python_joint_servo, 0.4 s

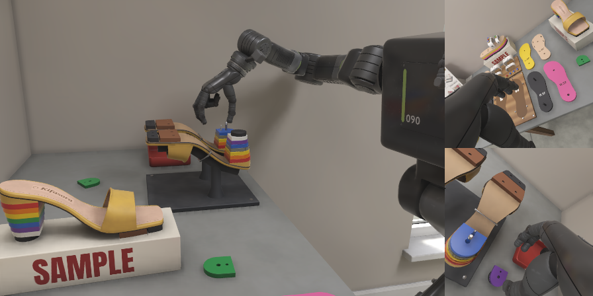R joints 123 99 -102 128 74 -73 37, 387 -420 148, 1 0 -100, 99 -12 1, 56, tips 15 11 124, 24 83 125, 6 82 125, -10 40 66, -22 39 60. L joints 122 71 -59 133 100 -107 63, 324 264 316, 0 0 -100, -100 0 0, 96, tips 15 12 123, 21 -106 124, 4 -106 125, -13 -107 122, -28 -104 102. Torso joints 213. Base. Camera 708 534 343, -32 -91 -27, -94 33 1
right.servo_j([2.148, 1.733, -1.774, 2.230, 1.285, -1.280, 0.643])
right.gripper.move(0.056)
right.move_thumb(0.015, 0.011, 0.124)
right.move_index(0.024, 0.083, 0.125)
right.move_middle(0.006, 0.082, 0.125)
right.move_ring(-0.010, 0.040, 0.066)
right.move_little(-0.022, 0.039, 0.060)
left.servo_j([2.123, 1.233, -1.038, 2.318, 1.748, -1.861, 1.093])
left.gripper.move(0.096)
left.move_thumb(0.015, 0.012, 0.123)
left.move_index(0.021, -0.106, 0.124)
left.move_middle(0.004, -0.106, 0.125)
left.move_ring(-0.013, -0.107, 0.122)
left.move_little(-0.028, -0.104, 0.102)
torso.move(0.213)
base.move(0.000, 0.000, 0.000)

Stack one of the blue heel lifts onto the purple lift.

right.servo_j([2.160, 1.542, -1.674, 2.331, 1.325, -1.423, 0.910])
right.gripper.move(0.057)
right.move_middle(0.006, 0.083, 0.125)
right.move_ring(-0.010, 0.040, 0.065)
right.move_little(-0.021, 0.039, 0.060)
